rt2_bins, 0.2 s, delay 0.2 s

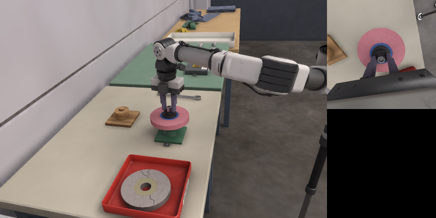R 803 14 989, 0 -1 -100, -93 36 0, 29. Base. Camera 699 854 1467, 13 -86 -50, -99 -11 -7

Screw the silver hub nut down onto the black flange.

0 128 128 128 127 129 137 254 128 128 128
